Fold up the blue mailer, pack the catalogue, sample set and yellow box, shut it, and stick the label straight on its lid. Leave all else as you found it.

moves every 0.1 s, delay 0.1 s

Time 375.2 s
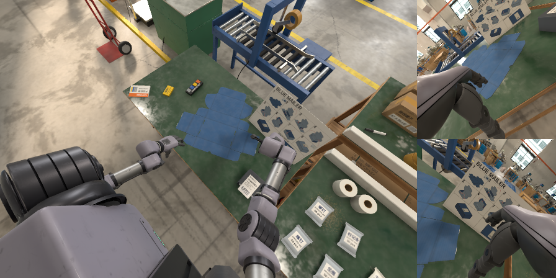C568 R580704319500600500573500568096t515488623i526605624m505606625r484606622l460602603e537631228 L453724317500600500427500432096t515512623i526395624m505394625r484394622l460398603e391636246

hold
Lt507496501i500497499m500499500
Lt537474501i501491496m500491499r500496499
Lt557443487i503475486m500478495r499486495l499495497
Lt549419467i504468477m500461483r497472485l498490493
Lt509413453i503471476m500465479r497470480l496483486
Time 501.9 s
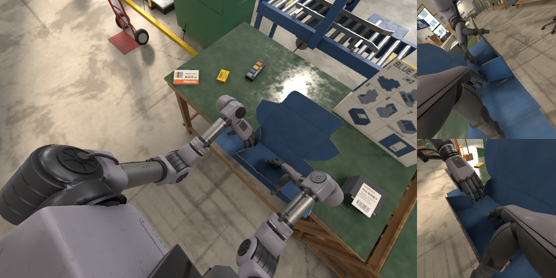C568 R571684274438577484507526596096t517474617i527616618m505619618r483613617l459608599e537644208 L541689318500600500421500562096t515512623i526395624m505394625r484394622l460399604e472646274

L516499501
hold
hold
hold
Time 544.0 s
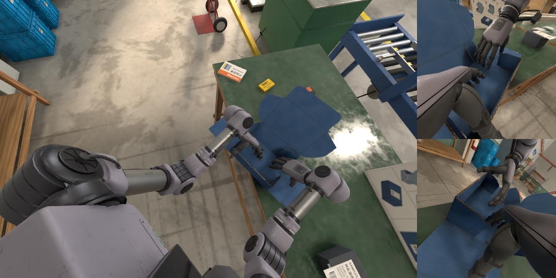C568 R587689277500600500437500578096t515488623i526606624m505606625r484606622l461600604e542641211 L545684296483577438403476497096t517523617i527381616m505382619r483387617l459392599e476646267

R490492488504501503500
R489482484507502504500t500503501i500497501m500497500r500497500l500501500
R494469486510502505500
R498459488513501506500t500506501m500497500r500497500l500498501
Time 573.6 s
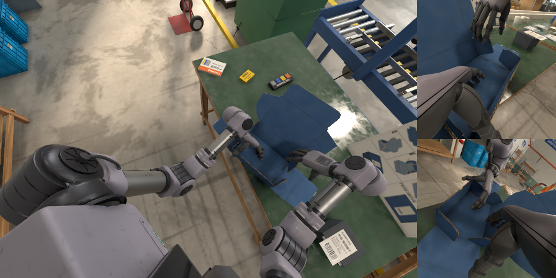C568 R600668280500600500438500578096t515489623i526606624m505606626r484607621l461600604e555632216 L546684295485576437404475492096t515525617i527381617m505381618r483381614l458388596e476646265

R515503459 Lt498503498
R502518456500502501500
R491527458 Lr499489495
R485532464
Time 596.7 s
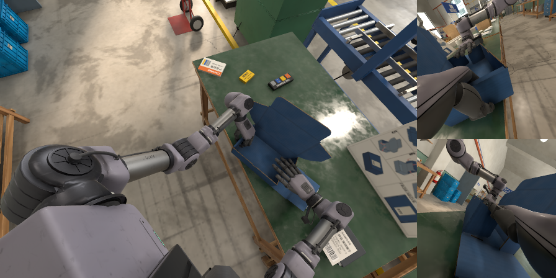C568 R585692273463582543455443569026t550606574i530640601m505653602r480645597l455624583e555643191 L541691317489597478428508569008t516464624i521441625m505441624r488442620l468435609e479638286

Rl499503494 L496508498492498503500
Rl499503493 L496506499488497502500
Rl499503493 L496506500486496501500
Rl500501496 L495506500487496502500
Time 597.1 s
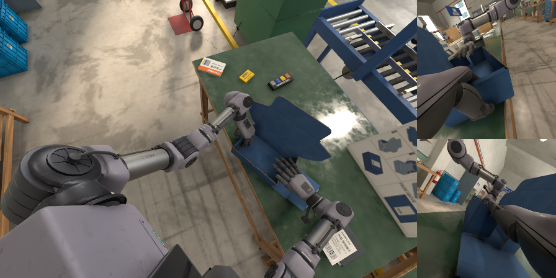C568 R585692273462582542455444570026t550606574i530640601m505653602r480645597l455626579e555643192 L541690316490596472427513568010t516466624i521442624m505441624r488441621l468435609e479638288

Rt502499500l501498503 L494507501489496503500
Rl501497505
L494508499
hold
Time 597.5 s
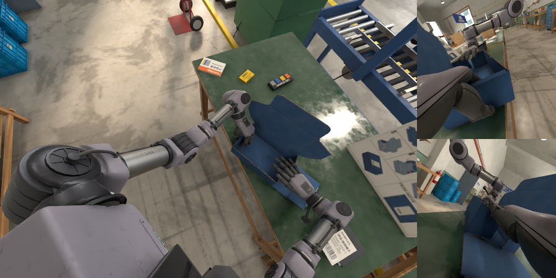C568 R585692273462582542456444570026t548606574i530640601m505653602r480645597l455624583e555643192 L541690317493594466427518566013t514469625i521442624m505441624r488441621l468435609e478636291

R498501499500500500500 L499501499500500500500
Rt503499500i500503496
R499501499 L499501499t502489497i500502500m500501500
hold
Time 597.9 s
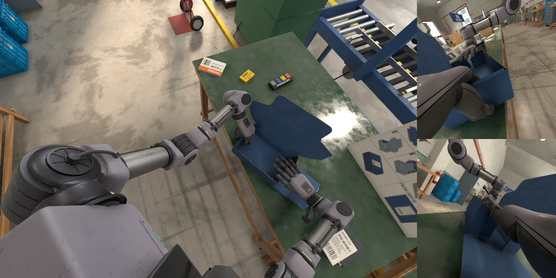C568 R585692273462582542456444570026t549606574i530640601m505653602r480645597l455624583e556643192 L542689317493595469428517567010t514466624i521442624m505441624r488441621l468435609e479637290

hold
L499501499
Rt502499500 L498503499496498502500
Rt501500501 L496506497492496504500
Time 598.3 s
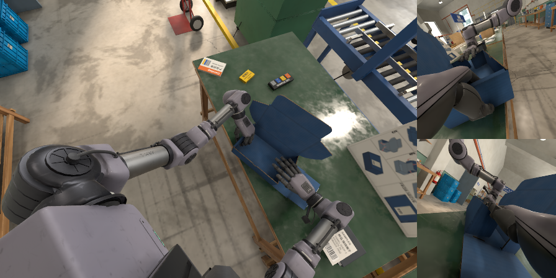C568 R585692273462582542456444570026t549605574i530641601m505653602r480645597l455624583e556643192 L541689317493594467427517567009t514466624i521443625m505442624r488441621l468435609e479637291

Rt503499501 L494509497490496505500
Rt501500500 L493510497
Rt502499500 L493510497494497504500
L493510497
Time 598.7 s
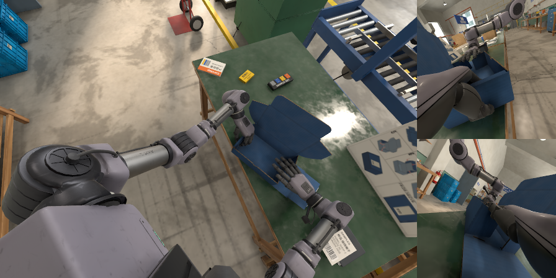C568 R585692273462582542456444570026t549606574i530641601m505653602r480645597l455624583e556643192 L541689316493593464426519565010t513467625i521444625m505442624r488441621l468435609e478636291

Rt502500500
hold
hold
L493512497
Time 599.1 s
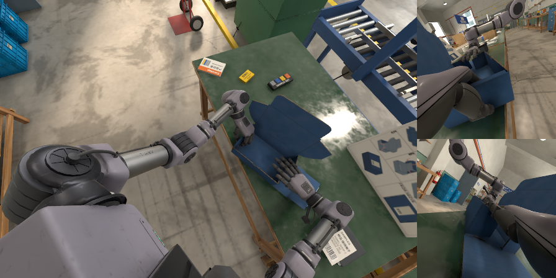C568 R585692273462582542456444570026t550606574i530641600m505653602r480645597l455624583e555643192 L541689316493593464426519564010t514467625i521444625m505442624r488441621l468435609e478637291

Rt502499500 L493514497
hold
Rt503498500
Rt502499500
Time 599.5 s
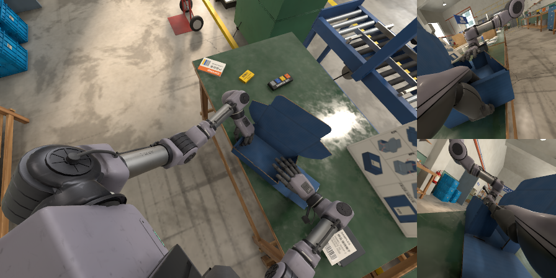C568 R585692273462582542456444570026t550606574i530641600m505653602r480645597l455624583e556643192 L542689317494594465426519565009t514467624i521444625m505442624r488441621l468435609e478637291

Rt501500500
hold
Rt500501500
Rt501500500 Lt501493498
Rt503498500 Lt500498499
Rt501499500 Lt500501500i500499500
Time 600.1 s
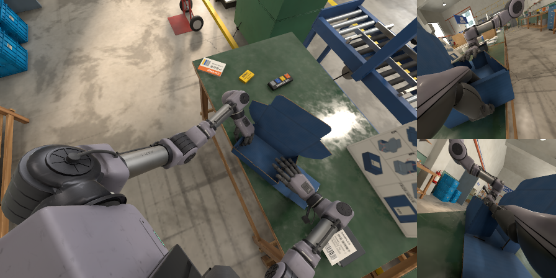C568 R585692273462582542456444570026t550606574i530641600m505653602r480645597l455624583e556643192 L542689317494594465426519565009t515467624i521444625m505442624r488441621l468435609e478637291

Rt504498500 Lm500499500r500499500l500499500
L492513497i500498500m500498500r500498500l500498500
Rt503499500 Lt500500499i500498500r500498500
Lt500501500i500497500m500497500r500498500l500498500
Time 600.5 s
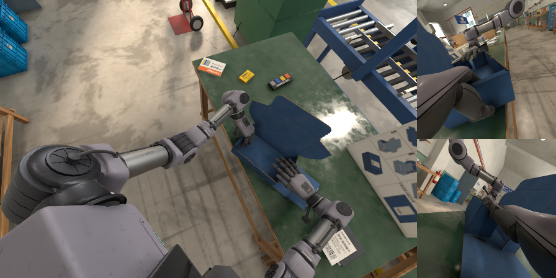C568 R585692273462582542456444570027t551605574i530641600m505653602r480645597l455624583e555643192 L542689316494593465426520565013t514470625i521443624m505441624r488440621l468434609e478637291

Rt501500500 Li500498500m500499500l500499500
Ll500501500
Rt500500501
Ll500502500
Ll501502500
Rt499500500 Lt501499499l500502500
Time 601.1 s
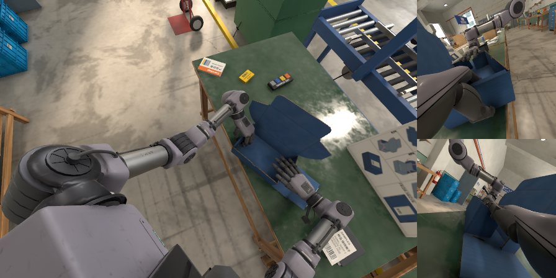C568 R585692273462582542456444570027t551605575i530641600m505653602r480645597l455624583e555643192 L542689316495593465426520564017t514471625i522440624m505439624r488438621l468435609e478637291

Rt500500499
Ll500501500
Rt502500500 Lt500501500i500498500m500498500r500498500l500499500
Rt501500500 L491509497493498506500
L491506497494498506500t500502500i500497500m500497500r500498500l500498500
Rt501499500 L493503497495499505500t500502500i500495500m500496500r500497500l499497500
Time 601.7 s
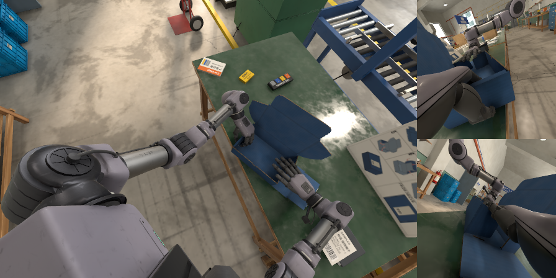C568 R585692273462582542456444570026t551606574i530641600m505653602r480645597l455624583e555643192 L542689316495593465426520564018t515472624i522439624m505438624r488437621l468436609e477637291

Rt501499500 L494500496497499503500t500501500i500496501m500497501
Rt502499500 L496498496498499501500t500503500i501494501m500495501r500495500l499496500
Rt501500500 L498495497499499500500t500502501i500497501m500497501r500497500
Rt501500500 L500493498501500500500t500504500i500495500m500496500r500496500l499496500
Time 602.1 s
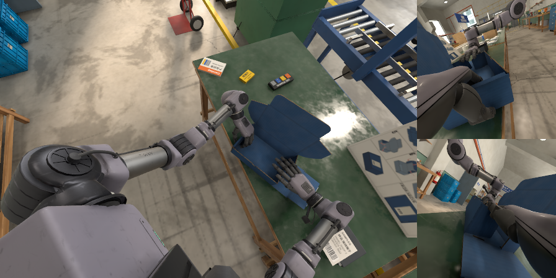C568 R585692273462582542456444570026t550605574i530641600m505653602r480645597l455624583e556643192 L540688315493593464425519564025t515474624i522433625m505433625r487433621l468432609e477638290

L500493499502500500500m500497500
hold
hold
hold
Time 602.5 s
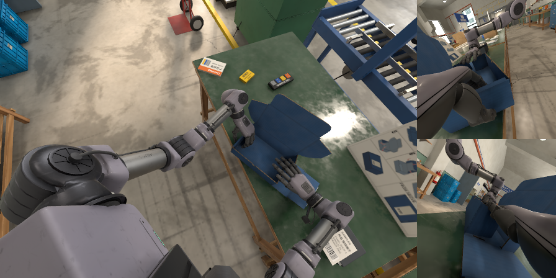C568 R585692273462582542456444570026t551605574i530641600m505653602r480645597l455624583e556643192 L540686315493594466425517564033t515477624i523429625m505429625r487429621l467428609e476639289

hold
R505490500499497499500 L500502500501500500500t500496500i500503500m500503500r500503500l501504500
R511478498497494498500 L499505501501499501500t500493500i499506500m500507500r501506500l501505500
R517473484494495495500t503499501 L500506502501498502500t500490500i499509500m500510500r501509500
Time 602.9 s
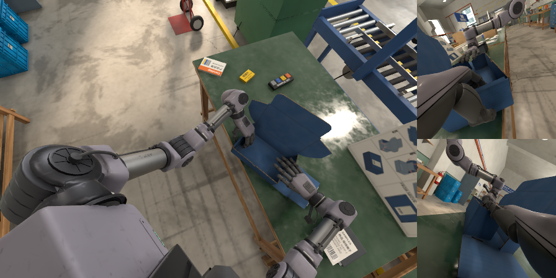C568 R586689273461583540453445569026t551605574i530641600m505653602r480645597l455624583e557642192 L540686315493594467425517564030t515476624i523430625m505430625r487430621l467430609e476639289

R520475468491498492500t504499500 L500505502502498502500t500496500i500505500m500505500r500504500l501504500
R520476459490499492500t504499500 L498506500502499502500t500497500i500505500m500505500r500504500l501504500
R519477461491499493500 L499506500501499501500t500497500i500505500m500505500r500504500l501504500
R512486478495499495500 L500503502501499501500i500505500m500505500l501504500
